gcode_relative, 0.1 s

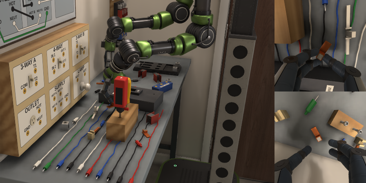R 542 34 913, 6 14 -99, -53 84 9, 38, tips 0 -28 146, 12 26 147, -12 26 147. L 375 429 899, -4 0 -100, 100 -8 -4, 3, tips 0 13 145, 12 -10 147, -12 -4 145. Base. Camera -35 1703 1492, 22 -90 -38, -97 -25 4

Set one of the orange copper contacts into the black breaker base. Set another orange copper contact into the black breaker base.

T1 G91 G1 X1.0 Y0.6 Z-5.0 A-0.3 B0.5 C0.0 S37.1
T2 G91 G1 X0.2 Y0.3 Z-0.2 A0.0 B0.0 C0.0 S0.0
